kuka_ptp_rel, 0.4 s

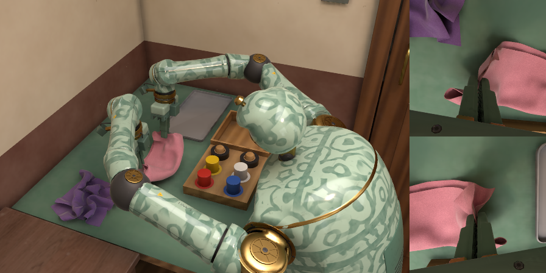R joints 132 33 -104 76 145 -103 67, 659 -188 78, -1 14 -99, 12 -98 -14, 3. L joints 128 5 -95 63 142 -106 97, 641 -16 87, 0 -14 -99, 11 -98 14, 3. Torso joints 95. Base. Camera -40 808 955, 39 -70 -59, -88 -47 -3

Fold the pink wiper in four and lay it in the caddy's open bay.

R: PTP_REL {A1 0.55, A2 -0.21, A3 0.21, A4 -0.50, A5 0.96, A6 -0.86, A7 0.22}
R: GRIP(0.0)
L: PTP_REL {A1 0.00, A2 0.03, A3 0.00, A4 0.05, A5 -0.01, A6 0.02, A7 0.01}
L: GRIP(6.4)
